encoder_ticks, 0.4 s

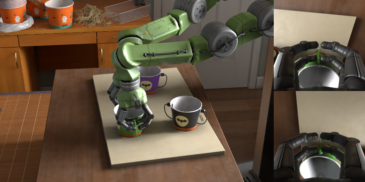R joints -27 47 13 29 139 106 -4, 633 40 85, 8 -11 -99, -99 5 -9, 3, tips 18 -10 131, 18 10 130, -18 11 131, -18 -11 131. L joints -2 39 21 33 133 120 -43, 639 205 85, -8 11 -99, 99 -6 -8, 4, tips 19 10 130, 18 -10 131, -18 -11 130, -18 11 130. Torso joints 756. Base. Camera 1007 1409 924, -26 -84 -49, -95 30 -1
1746,2581,2199,2381,3625,3258,2004,3,18,-10,131,18,10,130,-18,11,131,-18,-11,131,2025,2490,2285,2424,3562,3412,1560,4,19,10,130,18,-10,131,-18,-11,130,-18,11,130,756,0,0,2048

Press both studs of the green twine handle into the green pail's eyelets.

1745,2574,2205,2385,3624,3262,2002,4,18,-10,131,18,10,131,-18,-12,116,-18,12,115,2025,2493,2282,2422,3564,3411,1560,4,19,9,130,18,-11,131,-18,14,112,-18,-14,112,756,0,0,2048
